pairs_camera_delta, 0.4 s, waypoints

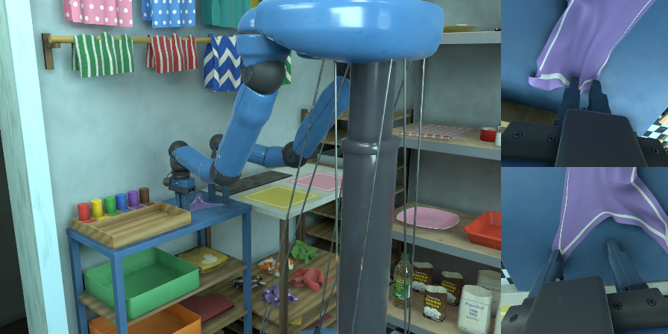R -125 127 1886, -2 98 21, -78 -14 60, 62. L -251 156 1775, 3 96 27, 81 14 -57, 16. Base. Camera 1323, -1 -97 -24

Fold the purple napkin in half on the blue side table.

R: position x=+25 y=+0 z=+3 rotation rx=+0.3 ry=+3.3 rz=+0.5 grip=+1 | L: position x=+8 y=+6 z=-15 rotation rx=-0.1 ry=+5.0 rz=+1.3 grip=-1 | base forward=+0 left=+0 turn_left=+0.0
